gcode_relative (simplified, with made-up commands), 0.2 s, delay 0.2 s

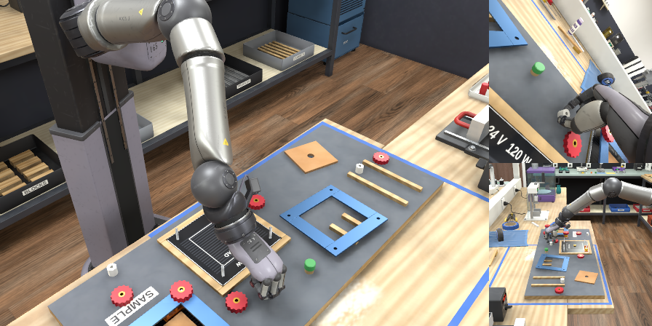R 558 -469 34, 0 0 -100, 92 -40 0, 3, tips 13 28 104, 13 50 105, 6 37 57, -8 34 51. Camera 690 -921 660, -28 74 -61, 94 35 0

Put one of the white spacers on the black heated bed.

G91 G1 X-25.6 Y2.6 Z21.9 A0.1 B0.1 C-0.5 S0.0
M100 (middle) 0.0 0.1 -1.4
